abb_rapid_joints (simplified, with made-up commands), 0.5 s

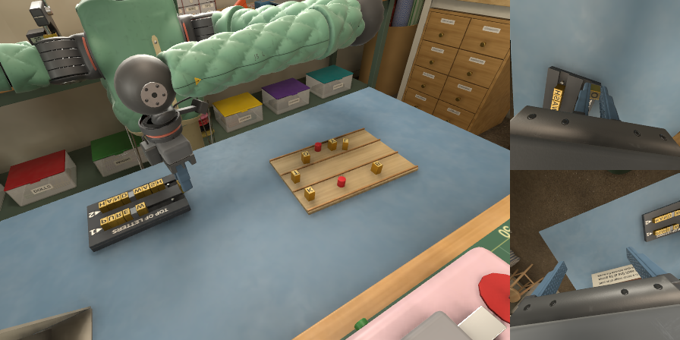R joints 114 67 -84 111 -71 112 -132, 632 -410 273, 0 0 -100, 0 100 0, 110. L joints 101 31 -92 110 100 -91 3, 686 12 72, -1 1 -100, 97 25 -1, 17. Torso joints 455. Camera 1119 37 442, -72 22 -66, 36 93 -8
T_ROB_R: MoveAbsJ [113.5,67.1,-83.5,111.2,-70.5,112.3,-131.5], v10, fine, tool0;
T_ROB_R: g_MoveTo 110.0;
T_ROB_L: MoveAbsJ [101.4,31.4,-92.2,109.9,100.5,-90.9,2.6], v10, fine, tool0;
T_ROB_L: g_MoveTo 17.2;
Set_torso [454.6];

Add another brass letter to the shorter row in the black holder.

T_ROB_R: MoveAbsJ [113.6,66.9,-83.5,111.2,-70.5,112.3,-131.3], v10, fine, tool0;
T_ROB_L: MoveAbsJ [100.4,24.0,-91.6,106.9,99.8,-89.9,-0.3], v200, fine, tool0;
T_ROB_L: g_MoveTo 10.3;
